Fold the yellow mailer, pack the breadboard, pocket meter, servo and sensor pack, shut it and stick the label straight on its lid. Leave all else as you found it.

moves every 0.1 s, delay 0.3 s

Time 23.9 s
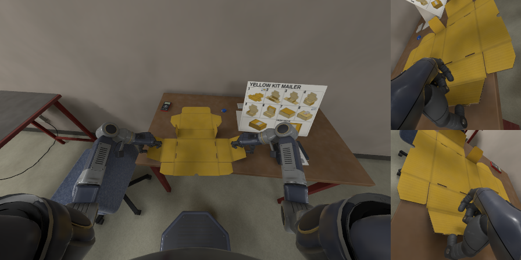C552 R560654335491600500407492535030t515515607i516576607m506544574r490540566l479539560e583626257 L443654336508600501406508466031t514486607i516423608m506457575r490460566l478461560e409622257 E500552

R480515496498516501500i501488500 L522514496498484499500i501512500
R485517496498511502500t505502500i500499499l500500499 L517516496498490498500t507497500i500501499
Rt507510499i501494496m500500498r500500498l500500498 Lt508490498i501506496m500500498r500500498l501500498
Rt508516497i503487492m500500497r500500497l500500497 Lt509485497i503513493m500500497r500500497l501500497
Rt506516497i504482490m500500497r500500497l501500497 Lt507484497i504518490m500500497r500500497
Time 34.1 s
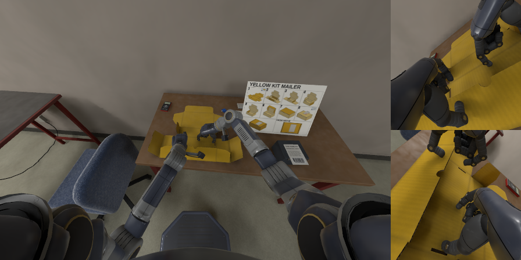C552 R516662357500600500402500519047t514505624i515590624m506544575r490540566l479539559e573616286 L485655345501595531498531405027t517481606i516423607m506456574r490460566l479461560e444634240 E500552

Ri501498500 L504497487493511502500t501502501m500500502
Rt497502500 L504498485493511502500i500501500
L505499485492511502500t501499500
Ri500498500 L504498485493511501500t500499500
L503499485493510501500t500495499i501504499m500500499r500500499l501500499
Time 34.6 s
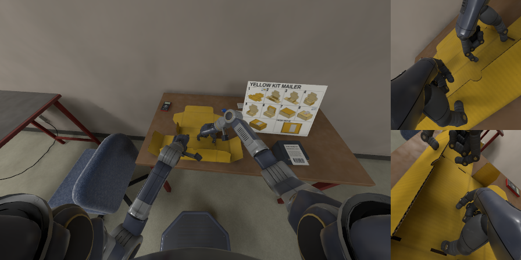C552 R516662357500600500402500519047t515504624i516589624m506544575r490540566l479539559e574616286 L487654339502598518478518404024t516480606i516426607m506456574r490460566l479461559e444634240 E500552

L502501484493510502500t500494499m500500497r500500498l501500498
L502502485494510502500t500494499i500505499r500500497l501500497
L500501484495508501500t500495499i500504499m500500497
L498500484t500495499i500504499m500500497r500499498l500499498
L497500487t501495499i501504499m500500497r500499498
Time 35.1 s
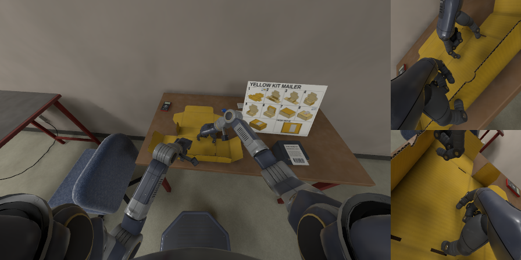C552 R516663356500600500402500519047t514504624i515589624m506544575r490540566l479539559e574616286 L489654329501600505459505409019t517477606i517430607m506456573r490460565l479461559e444634241 E500552

L498500493t501495499i501505499r500499498l500499499
L500502498t500500501i500503502m500500505r500500504l500501504
L501505501t500500502i500502503
L501505501t500499502i500503502
L500503500t500497500i500505500r500500501
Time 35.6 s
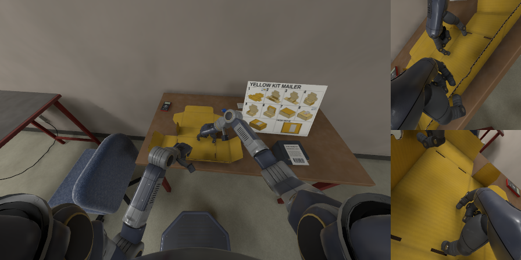C552 R516663356500600500402500518047t514504624i515589624m506544575r490540566l479539559e573616286 L488654322500600501452501412007t517469605i518437605m506456568r490459561l479460555e446634235 E500552

Ri500497501 Lt500496500i500505500
Lt500496500i500505500
Li501505500
Lt500501499i500502499
Lt501493495i502509494m500500499r500500498l501500498
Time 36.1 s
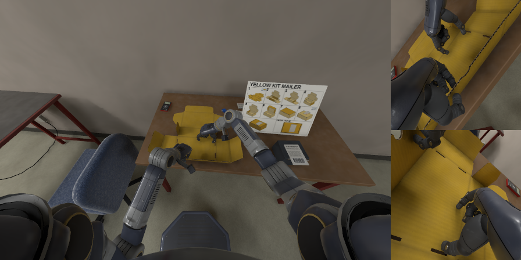C552 R516663356500600500402500518047t514504624i515589624m506544575r490540566l479539559e573616286 L488655322500600501452501412002t517466606i518442608m506456574r490460566l478461560e447634234 E500552

L501501500t502485490i503515489m500500497r500500497
Lt502481488i504518487r500500497l501500497
Lm500500497r500500497
Ri500498500 Lt501482489i504519487m500500497r500500497l501500497
Rt497503500 Lm500500497r500500497
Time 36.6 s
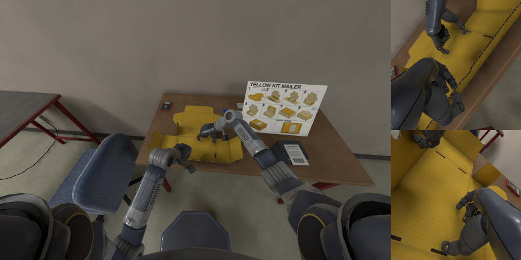C552 R516662356500600500402500518047t514504624i515589624m506544575r490540566l479539559e573616286 L488655322500600501453501412000t518464606i519444608m506456572r490460564l479461558e447634234 E500552

R503510498 Lm500500497r500500497l500500498
R504497498500506500500t498503500 Lm500500497r500499497l500500498
R506480498500514500500t498503500 L501500498
R507465496500518501500t501500500i500499500 Lm500500497r500499498l500499498
R509462492500518501500t502498500i500501500
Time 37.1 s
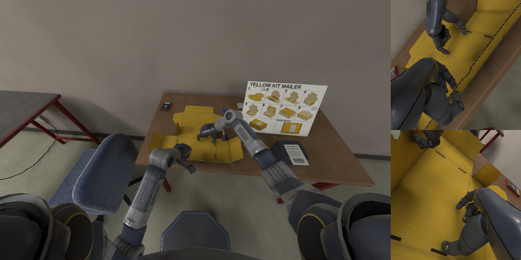C552 R516662356500600500402500518047t514504623i515589624m506544575r490540566l479539559e573616285 L488655322501600501453501412000t519463606i519444608m506456567r490460560l479461554e447634234 E500552

R514466486500518500500t502498500i500502500
R518470482500518500500t502498500 Li504517489m500499499r499499499l500499499
R520475479500518500500
R521480475499517500500e504511475
R521487468499517499500
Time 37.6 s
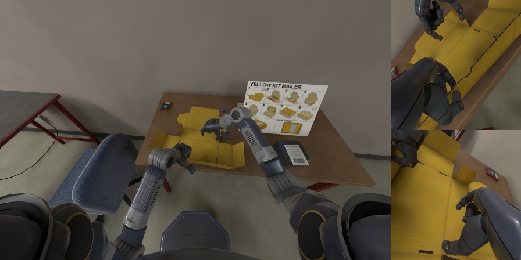C552 R521647352500600500412500547046t514505623i515588624m506544575r490540566l479539559e577620277 L488655322501600501453501412000t518462605i519446607m506456564r491459557l479460552e447634233 E500552

R522493460499517499500
R521499455499517499500
R521503453500517499500
R520505453500516499500
R519504455499515500500
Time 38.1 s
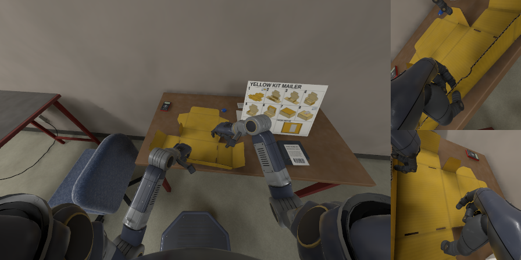C552 R532638337499600500432500573047t515504624i515589624m506544575r490540566l479539559e575628259 L488655322501600501453501412000t518462605i519446607m506455563r490458556l478459551e446634233 E500552

R518505457499515499500
R517505459499514499500e432484460
R512504471498509499500
R505503487
R501502497499500499500
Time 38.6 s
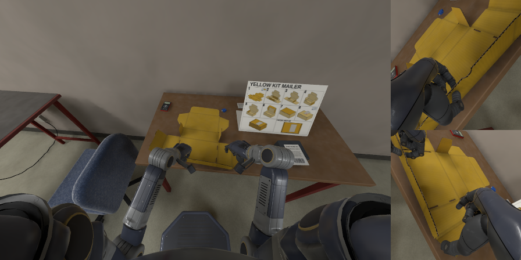C552 R543639313499600501458499591047t515504624i515589624m506544575r490540566l479539559e541633230 L488655322501600501453501412000t518462605i519446607m506455563r490458556l478459551e446634234 E500552

hold
hold
R497501500 L501503498499497501500
R495501501 L501502499499493501500
R494501501 L501502499499492500500
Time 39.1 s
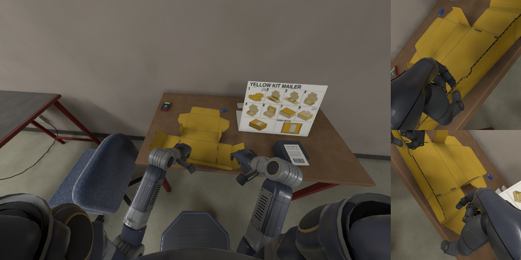C552 R546641306500600500466500594047t515504624i515589624m506544575r490540566l479539559e531629224 L488655322501600501453501412000t518462605i519446607m506455563r490458556l478459551e446634233 E500552

R495501501501499499500 L501502498499492500500
R496501500 L500502498499492500500
R496500500 L500502498500493500500
L501502498500496501500
hold
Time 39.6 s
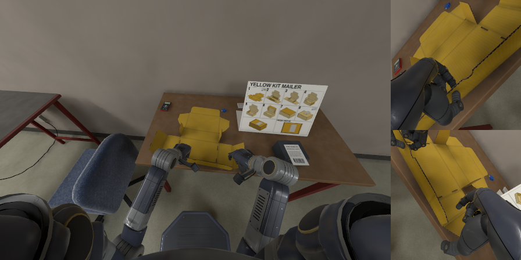C552 R544641307500600500465500594047t515504624i515589624m506544575r490540566l479539559e531629223 L488655322500600501464501407000t518462605i519447607m506455563r490458556l478459551e446634233 E500552

R500500499
L500502498499500500500
hold
Re506502499
Re512503497
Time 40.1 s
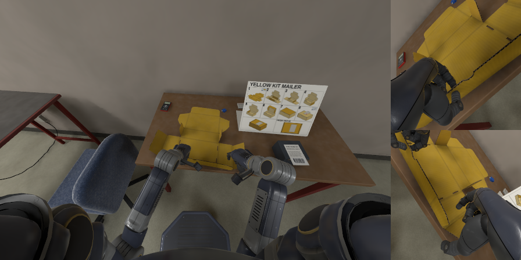C552 R543641307501600500465500594047t515504624i515589624m506544575r490540566l479539559e531629222 L488655322500600501470501405000t518462605i519447607m506455563r490458556l478459551e446634233 E500552

Re515503497
Re514502497
Re513502497
Re512502498
R499500496500502500500e508500494
